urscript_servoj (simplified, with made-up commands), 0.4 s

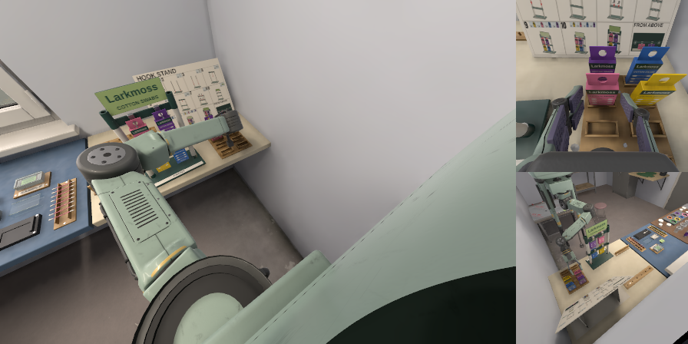R joints -18 95 103 95 137 70 89, 890 -253 76, 77 0 -64, 0 -100 1, 62. Torso joints 617. Base. Camera 219 -42 591, 53 -35 -77, -56 -83 0
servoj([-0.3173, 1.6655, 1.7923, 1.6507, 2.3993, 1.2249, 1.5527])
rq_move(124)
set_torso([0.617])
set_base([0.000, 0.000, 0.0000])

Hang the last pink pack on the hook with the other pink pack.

servoj([-0.3083, 1.6524, 1.8027, 1.6176, 2.4085, 1.2015, 1.5609])
rq_move(128)
